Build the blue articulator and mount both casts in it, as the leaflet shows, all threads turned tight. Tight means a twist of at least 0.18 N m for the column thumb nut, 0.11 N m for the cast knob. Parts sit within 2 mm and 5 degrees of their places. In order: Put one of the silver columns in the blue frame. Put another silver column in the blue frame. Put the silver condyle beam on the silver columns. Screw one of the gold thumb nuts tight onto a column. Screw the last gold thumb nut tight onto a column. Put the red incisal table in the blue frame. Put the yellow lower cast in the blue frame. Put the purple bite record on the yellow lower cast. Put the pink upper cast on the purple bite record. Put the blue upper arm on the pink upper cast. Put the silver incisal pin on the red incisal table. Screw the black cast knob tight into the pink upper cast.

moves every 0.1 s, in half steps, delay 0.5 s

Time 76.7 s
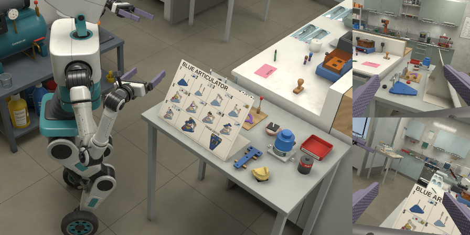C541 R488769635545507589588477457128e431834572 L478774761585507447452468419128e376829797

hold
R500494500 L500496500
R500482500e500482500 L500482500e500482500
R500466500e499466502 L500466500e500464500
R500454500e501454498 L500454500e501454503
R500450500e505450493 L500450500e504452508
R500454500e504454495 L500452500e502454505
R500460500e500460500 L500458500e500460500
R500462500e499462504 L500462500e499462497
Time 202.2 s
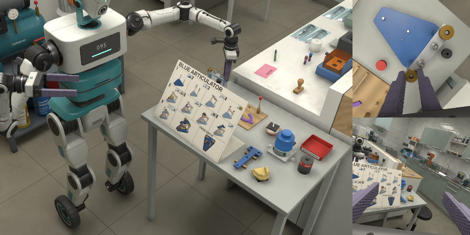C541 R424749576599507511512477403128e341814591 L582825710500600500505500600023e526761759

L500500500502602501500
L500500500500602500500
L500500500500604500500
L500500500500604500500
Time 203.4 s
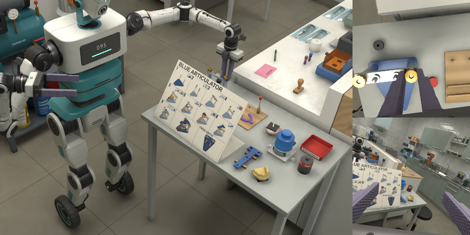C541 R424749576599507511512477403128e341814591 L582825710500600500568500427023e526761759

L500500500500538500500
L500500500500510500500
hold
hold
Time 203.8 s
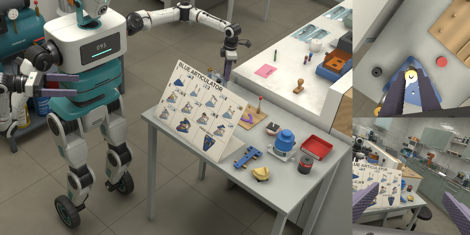C541 R424749576599507511512477403128e341814591 L582825710500600500497500400023e526761759

L500500500500500500510
L500500500500500500506
hold
hold
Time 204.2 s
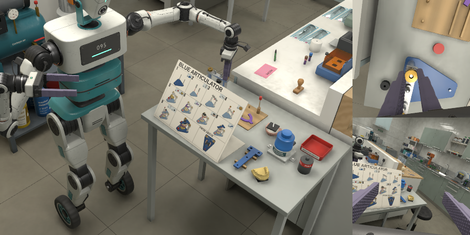C541 R424749576599507511512477403128e341814591 L582825710500600500462500408023e526761759

hold
hold
L500494500
L500482500
L500478500500476500500
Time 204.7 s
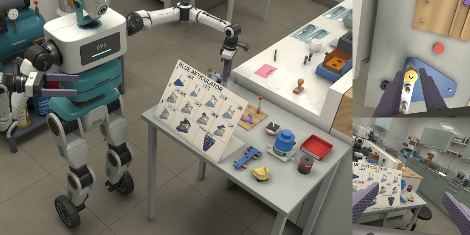C541 R424749576599507511512477403128e341814591 L582825710500600500461500408029e526761759

L500488500500434500500
L500498500500406500500
L500502500500398500500
L501500498500396500500
L500500500500396500500
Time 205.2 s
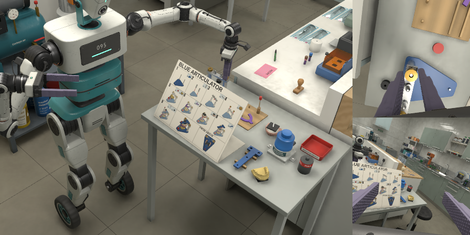C541 R424749576599507511512477403128e341814591 L582824710500600500462500408029e526761759

L500500500500398500500
L500500500500398500500
L500500500500396500500e501494503
L500500500500396500500
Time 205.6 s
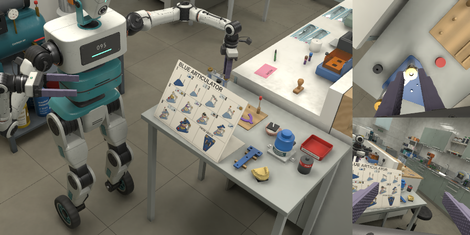C541 R424749576599507511512477403128e341814591 L582822710500600500522500402029e526761759

L500500500500396500500
L498502499500396500500
L500500500500396500500
L500498500500398500500
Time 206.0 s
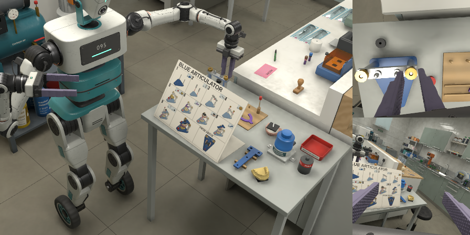C541 R424749576599507511512477403128e341814591 L582822710500600500578500438029e526761759

L500500500500398500500
L500500500500396500500
L500500500500396500500
L500500500500396500500
